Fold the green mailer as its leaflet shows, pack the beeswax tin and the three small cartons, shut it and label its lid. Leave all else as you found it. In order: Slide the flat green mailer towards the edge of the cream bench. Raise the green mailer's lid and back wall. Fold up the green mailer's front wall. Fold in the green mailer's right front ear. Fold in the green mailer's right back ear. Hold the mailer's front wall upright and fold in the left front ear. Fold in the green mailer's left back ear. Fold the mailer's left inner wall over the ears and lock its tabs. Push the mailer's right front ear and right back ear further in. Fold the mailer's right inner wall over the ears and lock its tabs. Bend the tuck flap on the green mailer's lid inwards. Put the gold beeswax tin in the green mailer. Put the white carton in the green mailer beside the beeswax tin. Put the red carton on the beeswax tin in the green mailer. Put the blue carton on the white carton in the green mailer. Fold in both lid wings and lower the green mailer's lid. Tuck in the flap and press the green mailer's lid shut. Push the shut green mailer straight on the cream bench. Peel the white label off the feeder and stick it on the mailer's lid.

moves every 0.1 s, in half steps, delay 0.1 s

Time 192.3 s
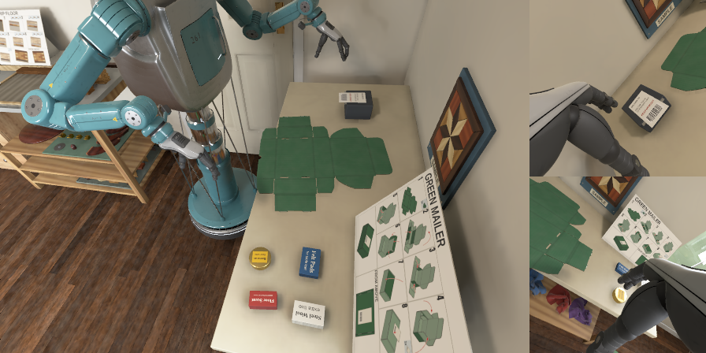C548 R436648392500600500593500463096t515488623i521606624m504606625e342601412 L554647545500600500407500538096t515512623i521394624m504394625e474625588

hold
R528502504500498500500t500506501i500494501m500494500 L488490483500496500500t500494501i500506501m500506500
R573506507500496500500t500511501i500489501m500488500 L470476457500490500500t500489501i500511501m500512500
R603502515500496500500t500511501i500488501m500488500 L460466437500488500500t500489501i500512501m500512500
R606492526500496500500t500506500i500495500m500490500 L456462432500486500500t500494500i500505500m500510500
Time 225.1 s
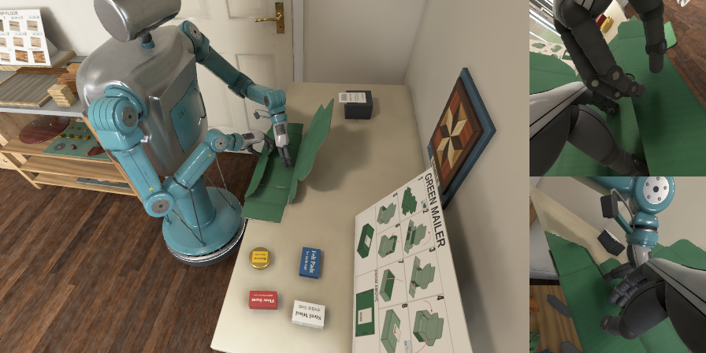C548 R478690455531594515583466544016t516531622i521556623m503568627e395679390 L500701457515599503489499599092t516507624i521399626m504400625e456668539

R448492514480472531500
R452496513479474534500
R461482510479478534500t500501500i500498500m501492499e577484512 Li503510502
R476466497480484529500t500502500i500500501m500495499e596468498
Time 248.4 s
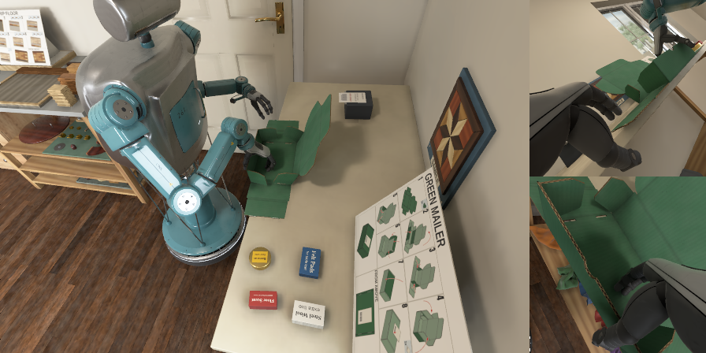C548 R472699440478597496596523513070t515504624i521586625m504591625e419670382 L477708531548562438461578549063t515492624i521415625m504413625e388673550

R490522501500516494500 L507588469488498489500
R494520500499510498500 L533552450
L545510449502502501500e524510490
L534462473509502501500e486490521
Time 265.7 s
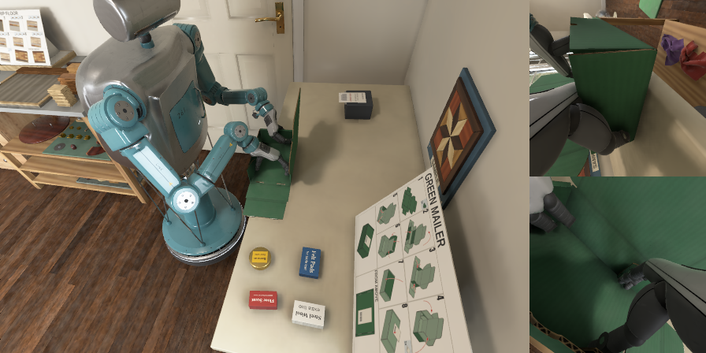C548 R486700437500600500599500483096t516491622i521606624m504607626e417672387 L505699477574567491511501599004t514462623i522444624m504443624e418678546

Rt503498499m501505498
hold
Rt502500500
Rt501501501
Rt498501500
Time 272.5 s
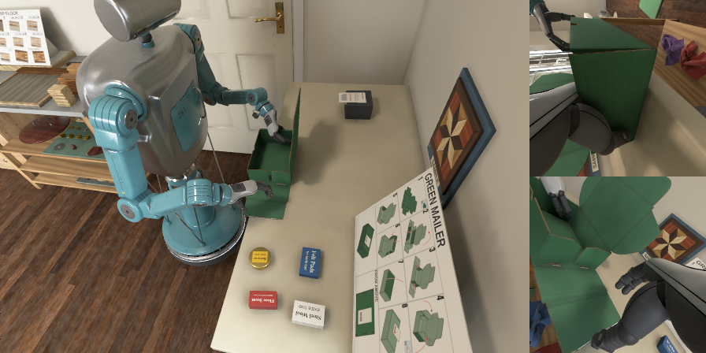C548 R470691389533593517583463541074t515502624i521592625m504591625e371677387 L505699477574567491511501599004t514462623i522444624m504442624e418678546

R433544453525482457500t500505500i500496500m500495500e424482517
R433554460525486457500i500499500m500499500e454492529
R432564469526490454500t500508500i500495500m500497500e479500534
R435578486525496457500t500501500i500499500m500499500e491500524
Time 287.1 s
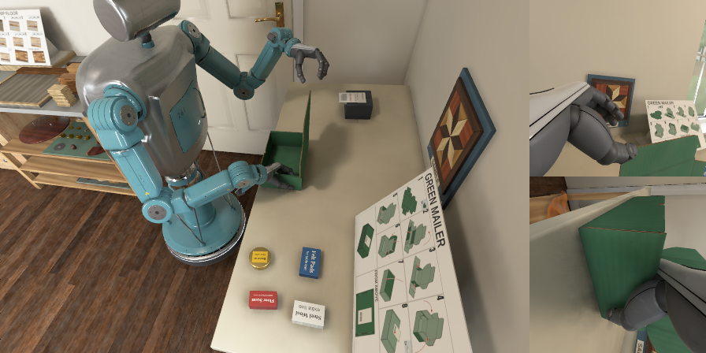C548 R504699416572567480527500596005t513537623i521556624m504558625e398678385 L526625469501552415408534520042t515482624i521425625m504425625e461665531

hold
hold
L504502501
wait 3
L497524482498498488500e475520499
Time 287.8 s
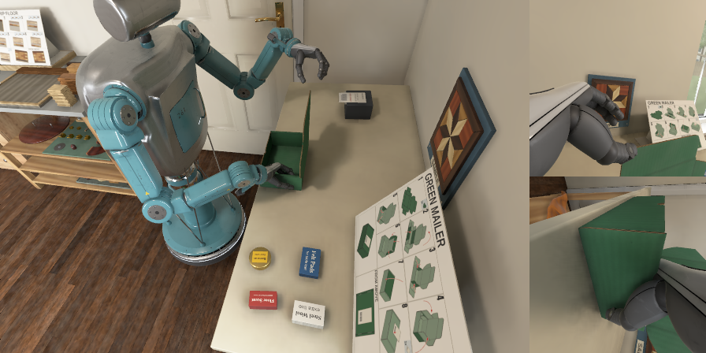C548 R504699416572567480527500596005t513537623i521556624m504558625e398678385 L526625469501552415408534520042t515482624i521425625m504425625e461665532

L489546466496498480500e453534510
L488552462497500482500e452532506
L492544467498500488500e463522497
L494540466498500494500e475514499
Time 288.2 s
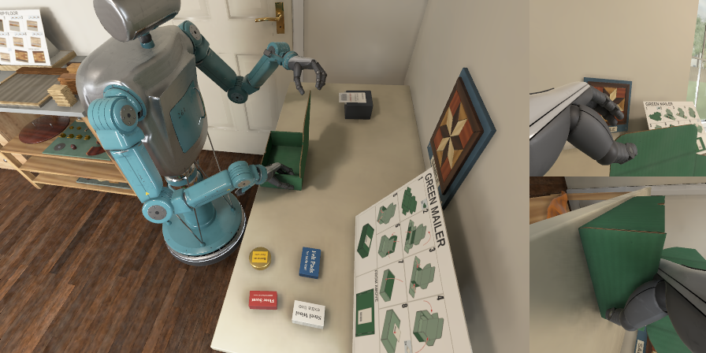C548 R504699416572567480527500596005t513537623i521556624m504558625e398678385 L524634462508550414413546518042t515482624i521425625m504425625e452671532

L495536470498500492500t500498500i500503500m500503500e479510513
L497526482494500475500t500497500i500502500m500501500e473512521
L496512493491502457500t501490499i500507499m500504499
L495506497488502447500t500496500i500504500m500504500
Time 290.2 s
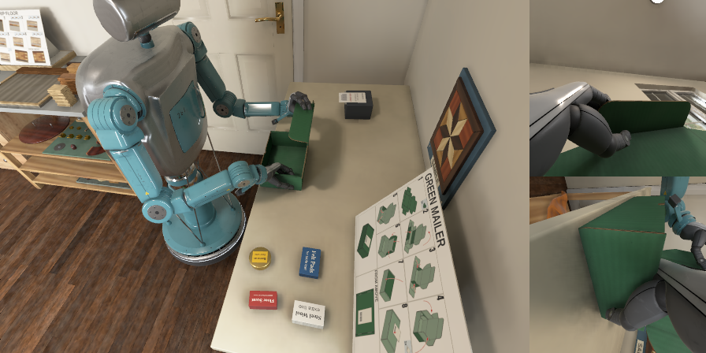C548 R504699416572567480527500596005t513537623i521556624m504558625e398678385 L521654459538497408504600498005t517454618i521435624m503434628e439677518

L498514499t500501501i500503499m501512495
L487502500504502507500t498522506i500489501m500496497
L480494504505502511500t499532507i500480502m501486498
L477488513505500515500t499534505i500479502m501480498
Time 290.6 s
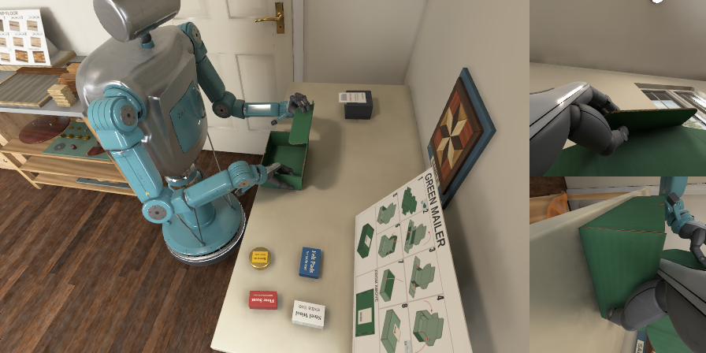C548 R504699416572567480527499596005t513537623i521556624m504558625e398678385 L518654459538499408501600500025t516468622i521427624m504428627e435679519

L472486538506500519500t499523502i500484501m501484498e459510563
L467488562505502524500i500490500m500492499e453506594
L465488576506502534500i500499500m500499499e447500600
L465484576508500541500i500503500m500502500e443490601
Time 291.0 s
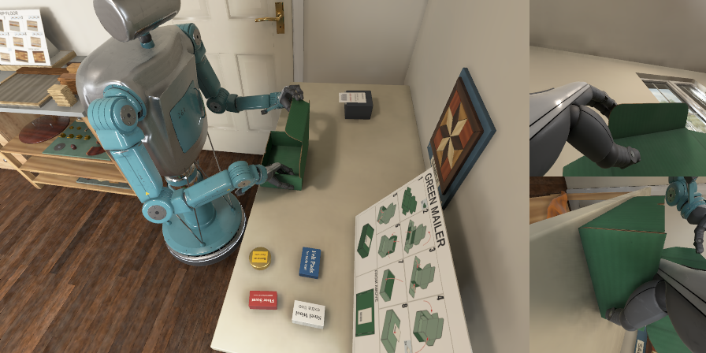C548 R504699416572567480527500596005t513537624i521556624m504558625e398678385 L512652471537511408482598504063t515490624i521411625m504414625e425680536

L462482574510500545500e448474616
L465482569507500544500e459458625
L478488544505500530500i500501500e476466585
L492496515e490486530
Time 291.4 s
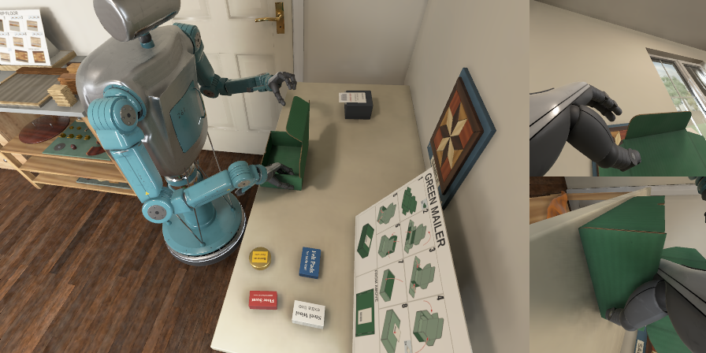C548 R504699416572567480527500596005t513537624i521556624m504558625e398678385 L504648485532527409455589510061t515491624i521415625m504415625e417673559

Le499500502
hold
Rt503513495i499494497 L503500503501502502500
Rt501505498i500498499m500499499 L508496519520512511500e533460559
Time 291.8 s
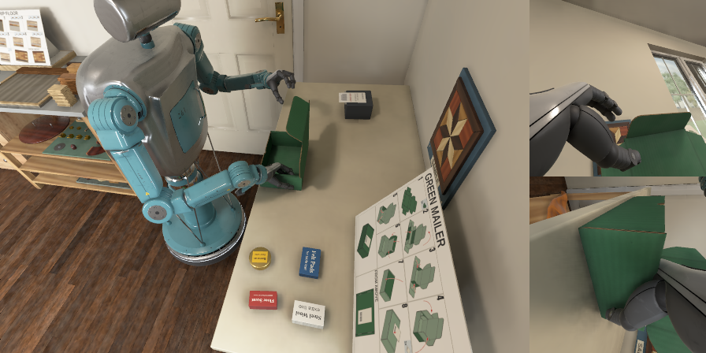C548 R504699416572567480527500596005t513537623i521556624m504558625e398678385 L504648485531527409453588510061t515491624i521415625m504415625e417673560

Rt500499500i500501500m500501500 L512492538542526521500e566416607
Rt500499500 L513490548554532527500e585380620
R499514498t500499500i500502500m500502500 L513492548558532526500e587368599
R496486499t501499500i500503500m500503500 L510502541560528513500e575382567
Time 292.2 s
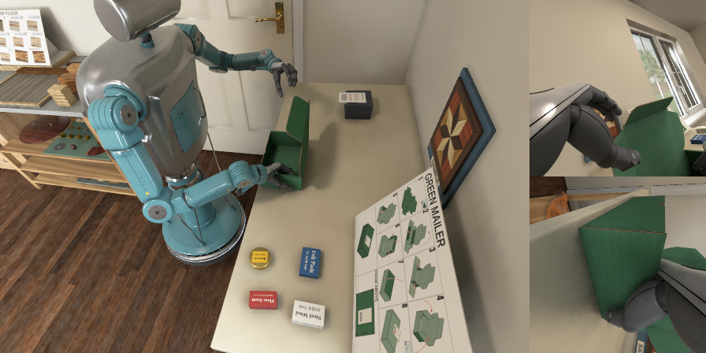C548 R504699416572567481527500596009t513535624i521558624m504559624e398678385 L505648494505561421447569549061t515491624i521415625m504416625e433651582

R492450500497498497500t501495500i500506500m500506500 L509516537561524496500t500497500i500502500m500502500e559408536
R487422504502496506500t502487500i500512501m500511501 L504528526558520476500t500495500i500505500m500505500e537440518
R478418505506498519500t501484500i500515501m500513500 L500538515550518460500t500495500e516464512
R472426504507500529500t501488501i500511501m500510501 L497548505546516451500t500495500i500505500m500505500
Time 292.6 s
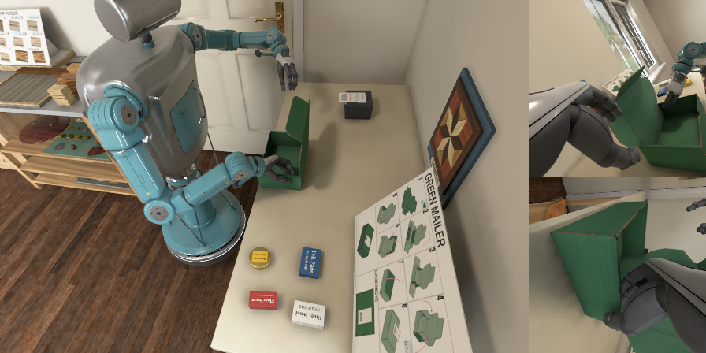C548 R501686417568572483525500597030t514525624i521569625m504569625e402676383 L506654501507587452465547581053t515487624i521419625m504419625e442636588

R471436501508502533500t501499500i500501500m500501500 L497548503541514448500i500502500m500501500
R472462471514520527500t501498500i500502500m500503500e518492499 L496532501525510465500t501491499i500506499m500503499
R475488432520544519500t500493500i500508500m500508500e478506503 L498512501510504486500t501500500i500501500m499500500
R477504411522556516500t500486500i500515500m500514500e459512502 Lt500495500i500505500m500503500
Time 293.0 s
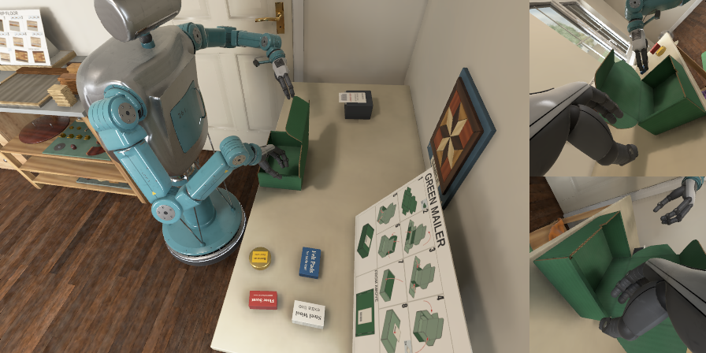C548 R494678410550585482540496592041t515519624i521575625m504575625e406675382 L506661502527591468482537591043t516481624i521424625m504422625e441634589

R478506406521558514500t500482500i500518500m500517500e461510502 L500500500500500500500t500503501i500499501m500500501
R478506406521558514500t500481500i500518500m500518500e468508504 Li500499500
R478506406521558514500e475506506
R478508406521558514500e483504505
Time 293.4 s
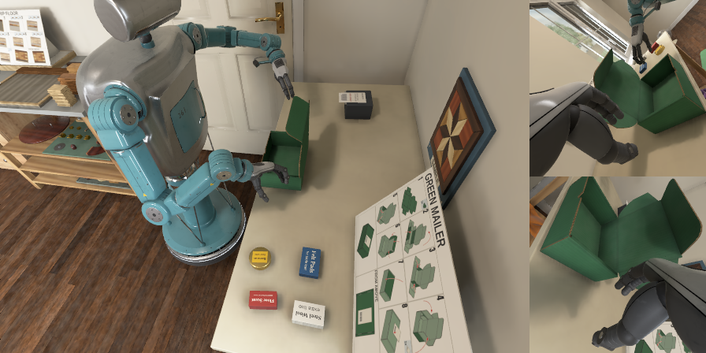C548 R489679390532592480575488566083t515498624i521596625m504596625e399677382 L506661502527591468482537591046t515483625i521423625m504422625e441634589

R478508406521558514500i500502500e490504503
R480508406521558514500e496502501
R479506404521558513500e504498499
R477506405521558513500e509496495
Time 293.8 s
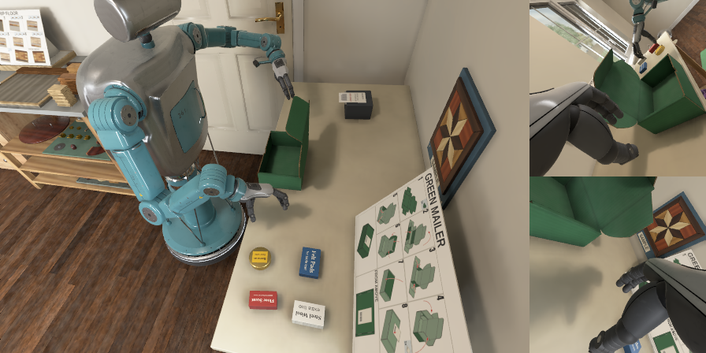C548 R483681370515598485596489527088t515495624i521598625m504598625e398677382 L506661502527591468482537591046t515484625i521422625m504422626e441634589

R477508405521558514500e516494491
R478506402521556514500e521492485
R478506406519554513500
R486504440511536509500
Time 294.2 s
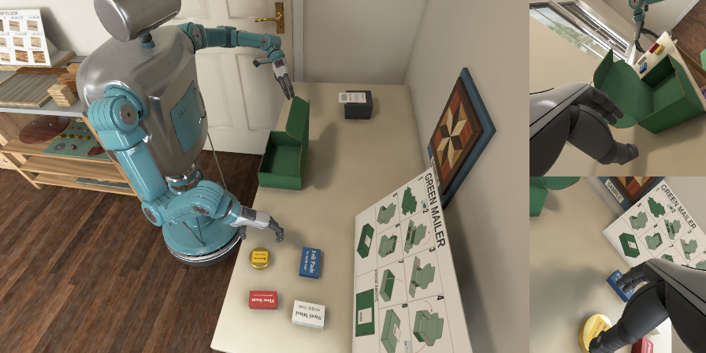C548 R478682350501600498599498484088t515495624i521598625m504598625e402675380 L506661502527591468482537591046t515484625i521422625m504422626e441634589

R495502478504514505500
R499500498 L500500500
hold
hold
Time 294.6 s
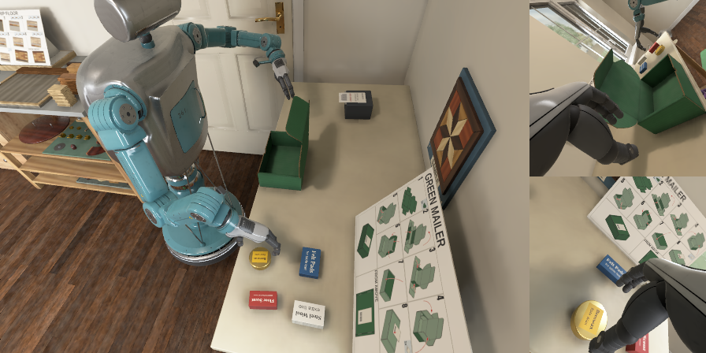C548 R477683347499600500598501478088t515495624i521598625m504598625e403675379 L506661502527591468482537591046t515484625i521422625m504422626e441634589

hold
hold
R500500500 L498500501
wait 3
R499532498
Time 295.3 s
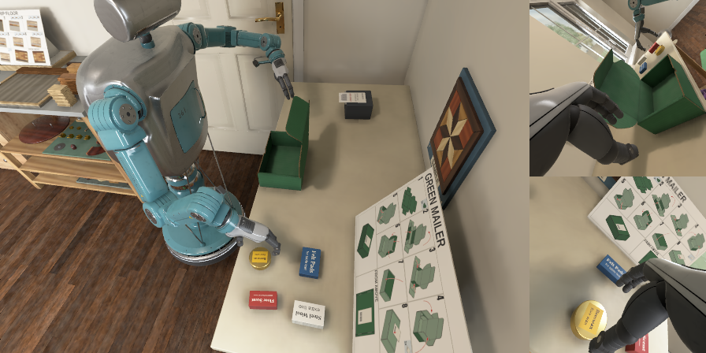C548 R477683347499600500598501478088t515495624i521598625m504598625e403675379 L506661502527591468482537591046t515484625i521422625m504422626e441634589

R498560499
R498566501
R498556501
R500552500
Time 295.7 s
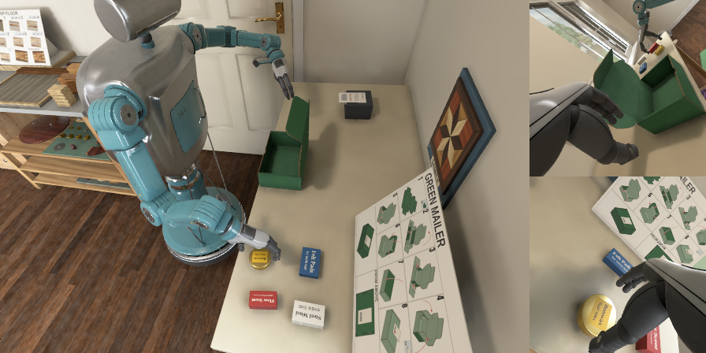C548 R477693347499600500598501478088t515495624i521598625m504598625e398677382 L506661502527591468482537591046t515484625i521422625m504422626e441634589

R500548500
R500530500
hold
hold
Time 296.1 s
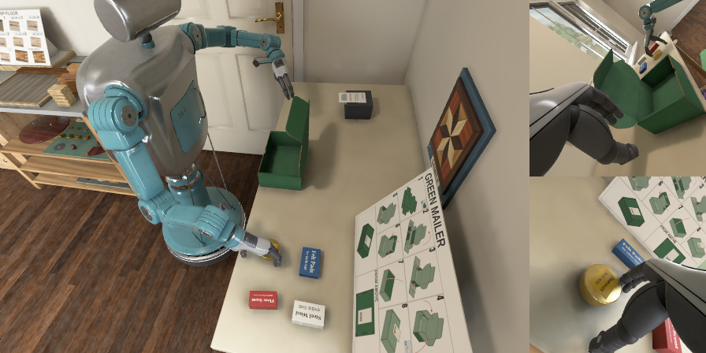C548 R477701347499600500598501478088t515495624i521598625m504598625e396678384 L506661502527591468482537591046t515484625i521422625m504422626e441634589

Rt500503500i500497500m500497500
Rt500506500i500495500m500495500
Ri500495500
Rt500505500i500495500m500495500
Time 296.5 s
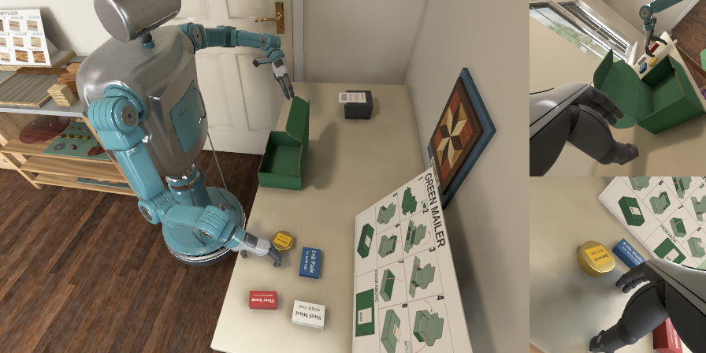C548 R477701347499600500598501478080t515499624i521595625m504594625e396678384 L506661502527591468482537591046t515484625i521422625m504422626e441634589

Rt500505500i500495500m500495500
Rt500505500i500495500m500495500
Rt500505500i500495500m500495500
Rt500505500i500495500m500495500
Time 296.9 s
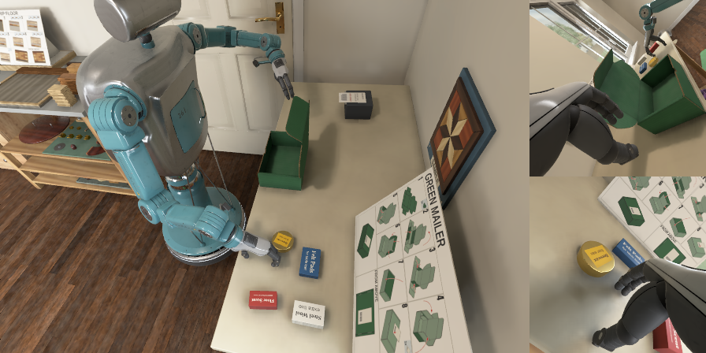C548 R477701347499600500598501478069t515505624i521589625m504589625e396678384 L506661502527591468482537591046t515484625i521422625m504422626e441634589

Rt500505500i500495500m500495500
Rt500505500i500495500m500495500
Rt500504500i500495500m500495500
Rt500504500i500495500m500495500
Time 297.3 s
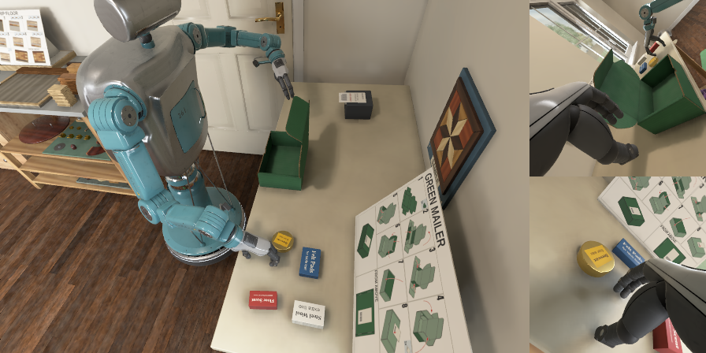C548 R477701347499600500598501478058t515511624i521583625m504583625e396678384 L506661502527591468482537591046t515484625i521422625m504422626e441634589

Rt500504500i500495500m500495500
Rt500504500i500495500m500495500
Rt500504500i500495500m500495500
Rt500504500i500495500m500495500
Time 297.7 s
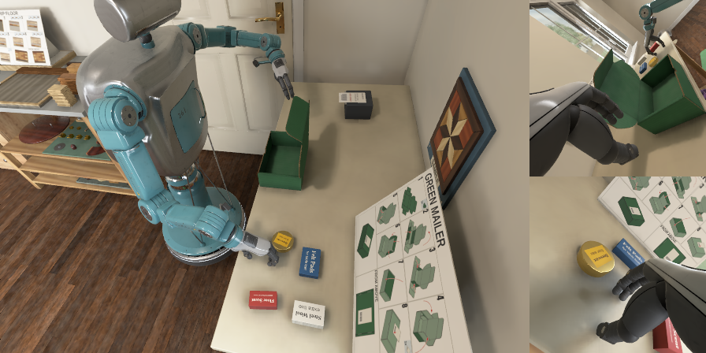C548 R477701347499600500598501478047t515515624i521577625m504577625e396678384 L506661502527591468482537591046t515484625i521422625m504422626e441634589

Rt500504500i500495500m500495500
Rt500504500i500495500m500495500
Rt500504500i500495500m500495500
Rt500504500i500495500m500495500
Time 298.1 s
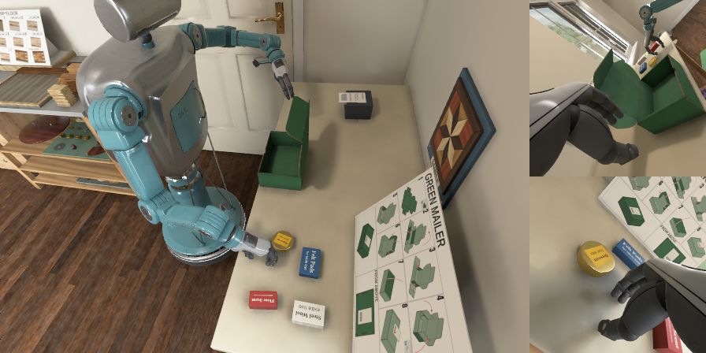C548 R477701347499600500598501478037t515519624i521571625m504571625e396678384 L506661502527591468482537591046t515484625i521422625m504422626e441634589

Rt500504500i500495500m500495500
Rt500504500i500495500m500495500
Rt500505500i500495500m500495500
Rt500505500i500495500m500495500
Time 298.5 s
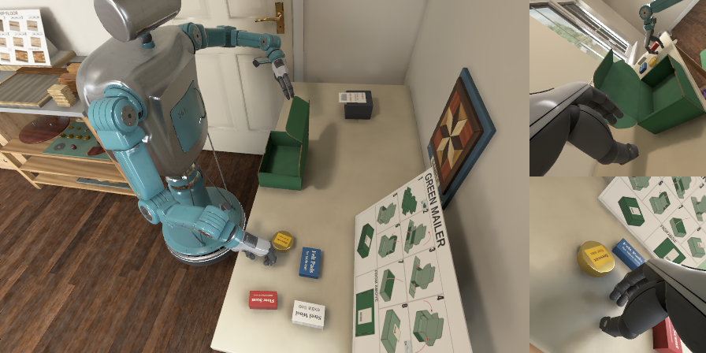C548 R477701347499600500598501478026t515524624i521565625m504565625e396678384 L506661502527591468482537591046t515484625i521422625m504422626e441634589

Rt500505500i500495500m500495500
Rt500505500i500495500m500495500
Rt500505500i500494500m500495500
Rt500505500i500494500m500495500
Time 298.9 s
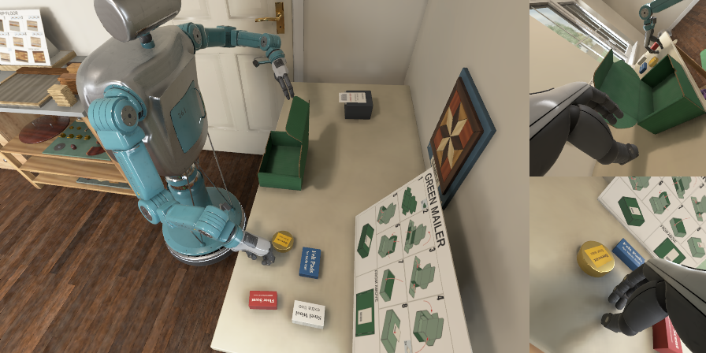C548 R477701347499600500598501478015t515529624i521559626m504559625e396678384 L506661502527591468482537591046t515484625i521422625m504422626e441634589

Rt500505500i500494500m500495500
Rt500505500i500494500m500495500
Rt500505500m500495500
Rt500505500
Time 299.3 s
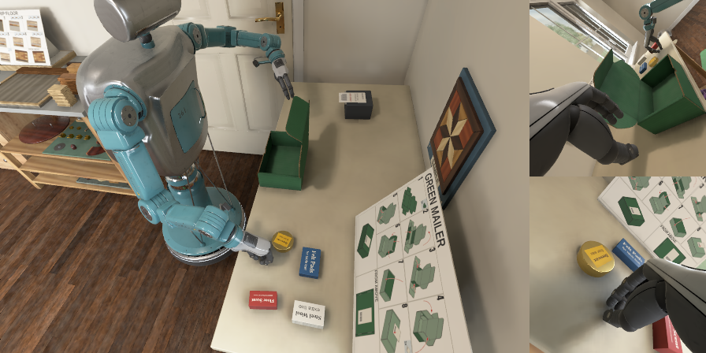C548 R477701347499600500598501478003t515535625i521553626m504553626e396678384 L506661502527591468482537591046t515484625i521422625m504422626e441634589

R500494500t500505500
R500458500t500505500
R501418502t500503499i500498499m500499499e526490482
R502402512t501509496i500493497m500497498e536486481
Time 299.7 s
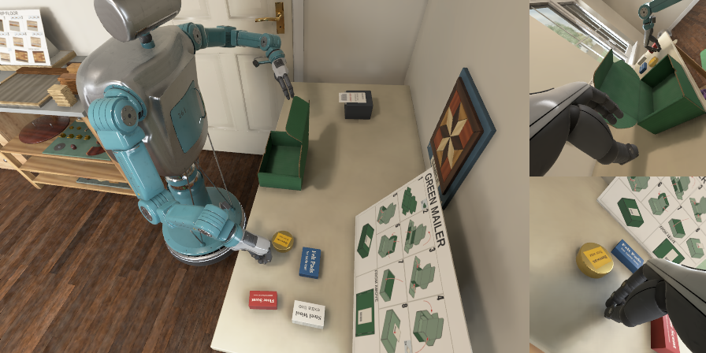C548 R477695347499600500598501478000t515540625i521551626m504550626e398677382 L506661502527591468482537591046t515484625i521422625m504422626e441634589

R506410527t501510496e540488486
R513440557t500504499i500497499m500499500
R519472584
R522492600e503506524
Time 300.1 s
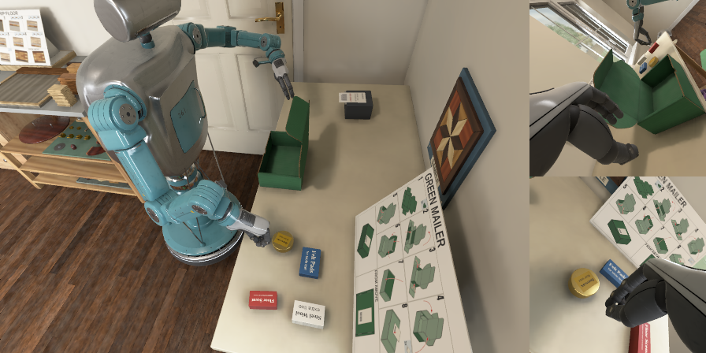C548 R479680356499600500598501478000t515541624i522551626m504549625e405676383 L506661502527591468482537591046t515484625i521422625m504422626e441634589

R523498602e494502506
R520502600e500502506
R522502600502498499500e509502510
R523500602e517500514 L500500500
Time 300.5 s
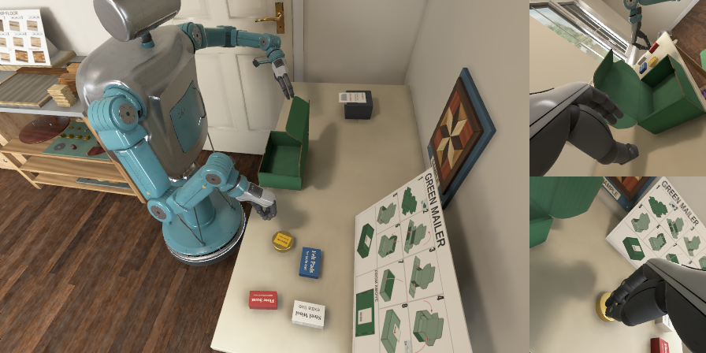C548 R483679377499600499598501478000t515541624i522551626m504549625e405676385 L506661502527591468482537591046t515484625i521422625m504422626e441634589

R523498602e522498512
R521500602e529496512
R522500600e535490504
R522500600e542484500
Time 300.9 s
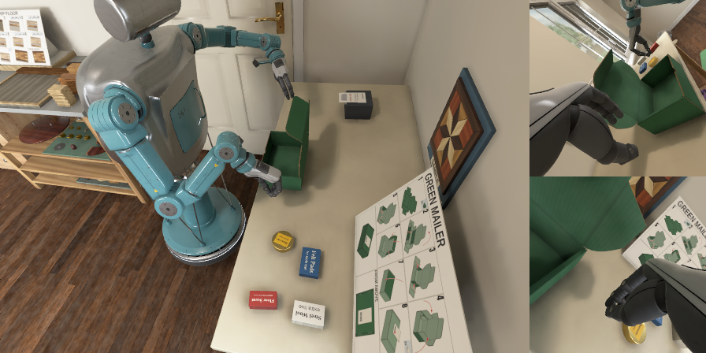C548 R488679399499600500598501479000t515541624i522551626m504549625e411675387 L506661502527591468482537591046t515484625i521422625m504422626e441634589

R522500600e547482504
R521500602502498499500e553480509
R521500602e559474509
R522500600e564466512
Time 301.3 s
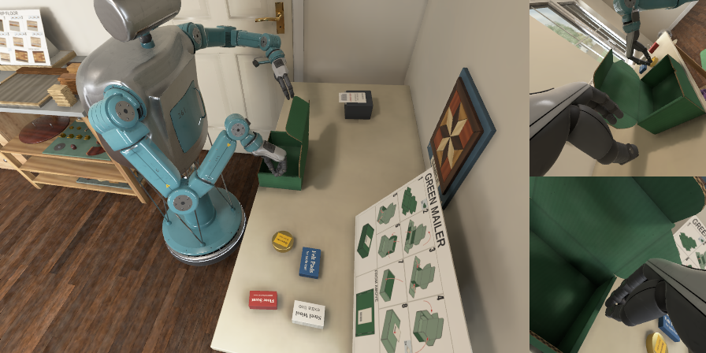C548 R493679421500600500598500479000t515541624i522551626m504549625e423670389 L506661502527591468482537591046t515484625i521422625m504422626e441634589

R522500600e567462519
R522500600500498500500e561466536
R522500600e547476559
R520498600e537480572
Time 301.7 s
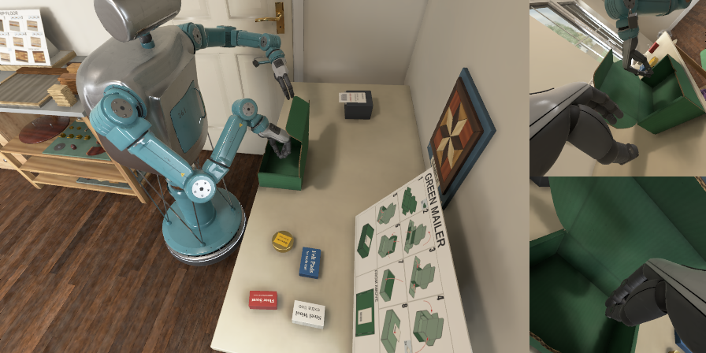C548 R498679442499600499598500480000t515541624i522551626m504549625e436663397 L506661502527591468482537591046t515484625i521422625m504422626e441634589

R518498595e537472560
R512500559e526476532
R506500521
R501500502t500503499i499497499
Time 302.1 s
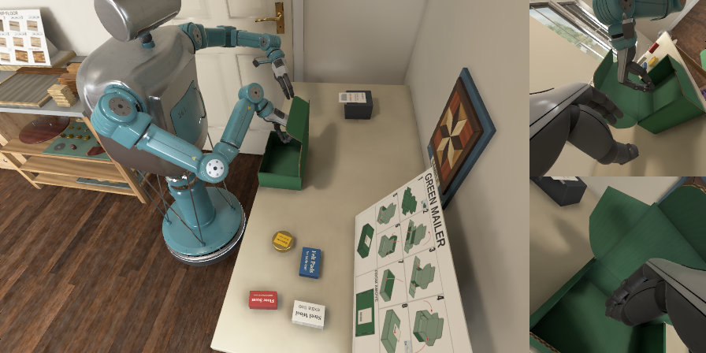C548 R501679458499600499598500480000t515541624i522551626m504549625e441659405 L506661502527591468482537591046t515484625i521422625m504422626e441634589

hold
R500500492502498499500t500502499i500498499m500501500
R497502457502494499500t500491501i501509502m500509502
R494504420500492500500t500471502i502529503m499529503
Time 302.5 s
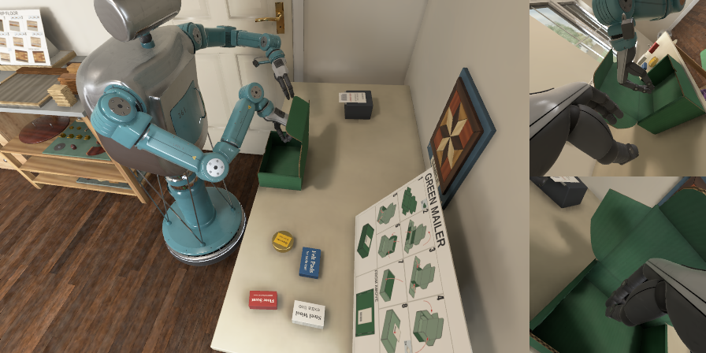C548 R501679456500600500598500481000t515540624i521551626m504550625e440660402 L506661502527591468482537591046t515484625i521422625m504422626e441634589

R494504399500490500500t500459501i501542501m500545501e476506407
R494502397500490500500t500464499i499533499m500537499e475494399
R494502399500490500500i498521497e468492403
R494504399501488502500i499510498m501509498
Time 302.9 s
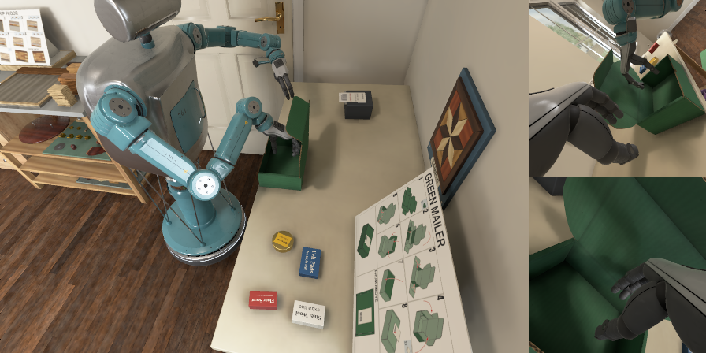C548 R500680436500600500599500488074t515502625i522590627m504592627e434660382 L506661502527591468482537591046t515484625i521422625m504422626e441634589

R494504397501488502500
R494504397500490500500
R494504399500490500500
R494504399498490501500
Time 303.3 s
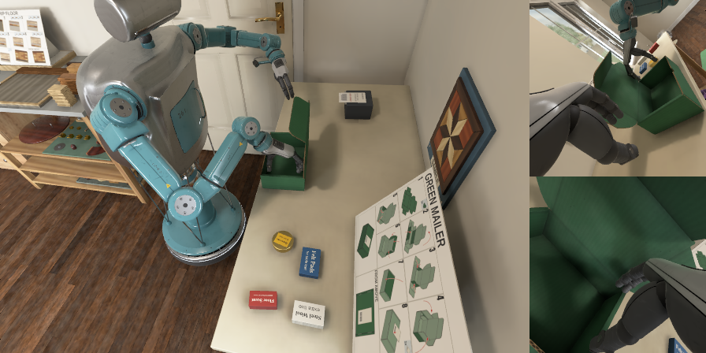C548 R498681414500600500600500497086t515497624i521597626m505597625e423658365 L506661502527591468482537591046t515484625i521422625m504422626e441634589

R494502399498490501500
R494504399500490500500
R494504399500490500500e448462440
R494504399500490500500
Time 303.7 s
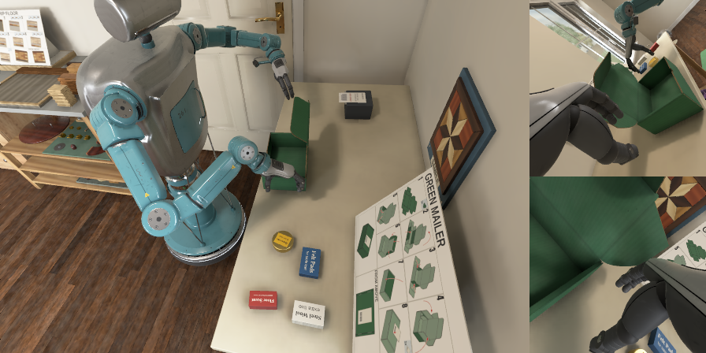C548 R497681393500600500600500504086t515497624i521597626m505598625e412651351 L506661502527591468482537591046t515484625i521422625m504422626e441634589

R494502397500490500500
R494504399500488500500
R494504399500488500500
R494502406500490500500
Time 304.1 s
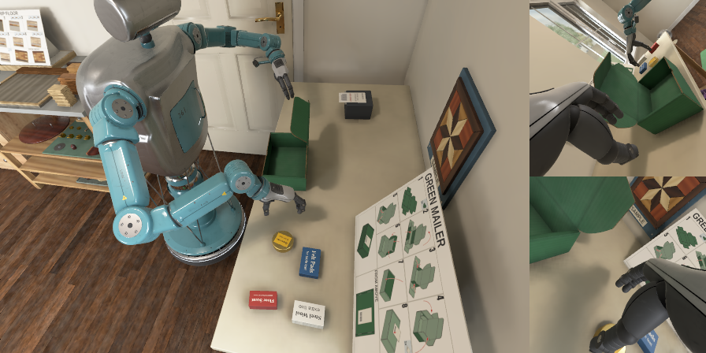C548 R496682371500600500599500513086t515497624i521597626m505598625e403643343 L506661502527591468482537591046t515484625i521422625m504422626e441634589

R496500440
R497500478
R499502498
hold
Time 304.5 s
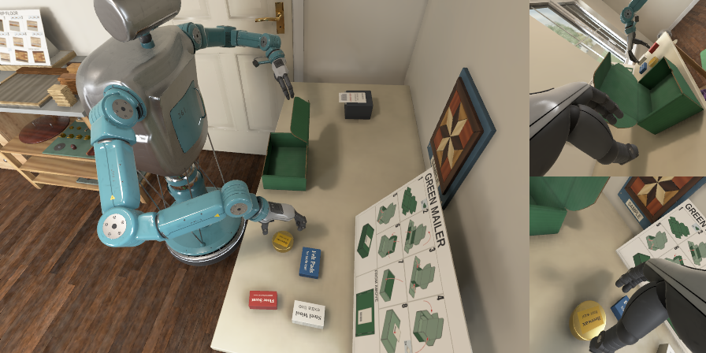C548 R495682361500600500599500516086t515497624i521597626m505598625e401641341 L506661502527591468482537591046t515484625i521422625m504422626e441634589

hold
hold
R501534502
R501566502
R500570500
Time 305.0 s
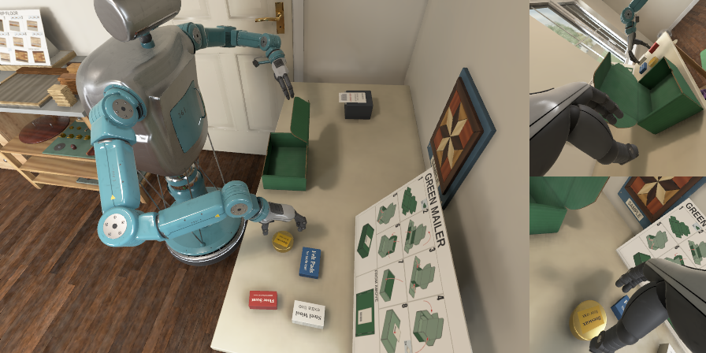C548 R495687361499600500599501516086t515497624i521597626m505598625e401643342 L506661502527591468482537591046t515484625i521422625m504422626e441634589

R500554500
R500546500
R499544502
R500528500
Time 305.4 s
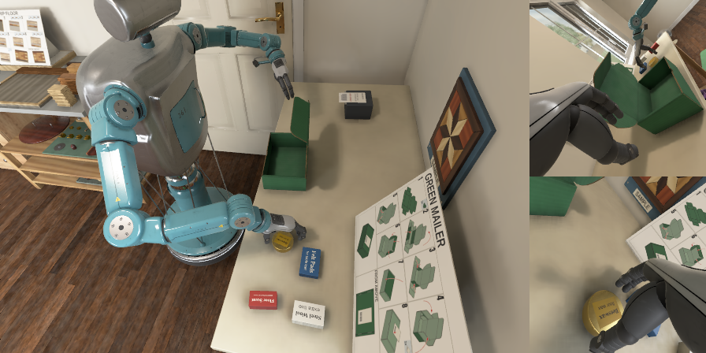C548 R495699361500600500599501516086t515497624i521597626m505598625e401647345 L506661502527591468482537591046t515484625i521422625m504422626e441634589

hold
R500500500
Rt500503500i500499499m500497500
Rt500506500i500497499m500495500
Ri500497500
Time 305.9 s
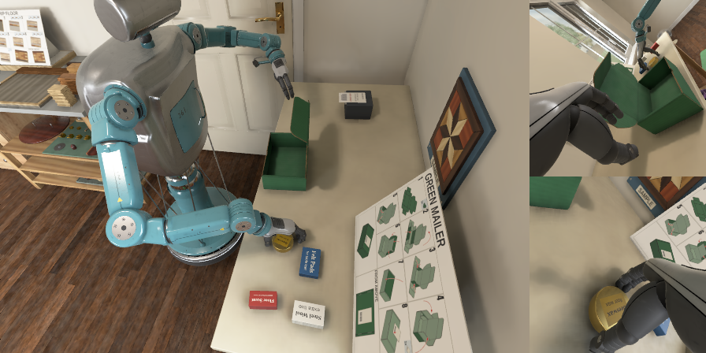C548 R495701361500600500599500516084t515498624i521596626m505596625e401648345 L506661502527591468482537591046t515484625i521422625m504422626e441634589

Rt500505500i500495500m500495500
Rt500505500i500494500m500495500
Rt500505500m499495500
Rt500505500i500495500m499495500
